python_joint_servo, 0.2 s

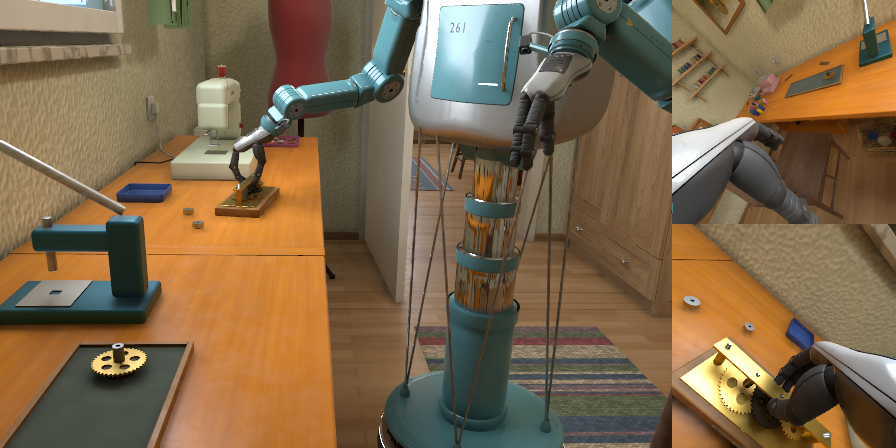R joints -20 30 16 100 6 -58 50, 314 -525 69, 0 0 -100, 65 -76 0, 17, tips 15 31 124, 24 63 125, 7 63 125. L joints 7 39 -4 132 24 -94 36, 406 319 269, 0 0 -100, -98 -19 0, 96, tips 15 12 123, 21 -106 124, 4 -106 125. Torso joints 422. Base. Camera 1175 748 413, -65 -70 -29, -74 67 2
right.servo_j([-0.343, 0.525, 0.281, 1.750, 0.102, -1.013, 0.870])
right.gripper.move(0.017)
right.move_thumb(0.015, 0.031, 0.124)
right.move_index(0.024, 0.063, 0.125)
right.move_middle(0.007, 0.063, 0.125)
left.servo_j([0.124, 0.684, -0.068, 2.305, 0.414, -1.638, 0.635])
left.gripper.move(0.096)
left.move_thumb(0.015, 0.012, 0.123)
left.move_index(0.021, -0.106, 0.124)
left.move_middle(0.004, -0.106, 0.125)
torso.move(0.422)
base.move(0.000, 0.000, 0.000)

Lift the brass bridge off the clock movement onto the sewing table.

right.servo_j([-0.348, 0.528, 0.286, 1.764, 0.108, -1.025, 0.869])
right.gripper.move(0.002)
right.move_thumb(0.016, 0.043, 0.121)
right.move_index(0.023, 0.057, 0.123)
right.move_middle(0.007, 0.058, 0.122)
